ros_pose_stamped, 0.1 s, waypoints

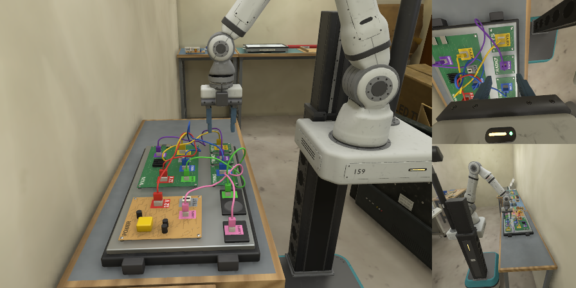R 31 -395 143, 0 0 -100, 1 100 0, 54. Base. Camera 873 -448 468, -91 4 -41, 5 100 -1
pose: {position: {x: 0.0311, y: -0.3953, z: 0.1425}, orientation: {x: -0.003, y: -1.000, z: -0.002, w: 0.001}}
gripper: {position: 0.0541}
base: {forward: 0.0000, left: 0.0000, turn_left: 0.000}

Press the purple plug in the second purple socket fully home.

pose: {position: {x: 0.0311, y: -0.3953, z: 0.1925}, orientation: {x: -0.006, y: -1.000, z: -0.003, w: -0.001}}
gripper: {position: 0.0700}
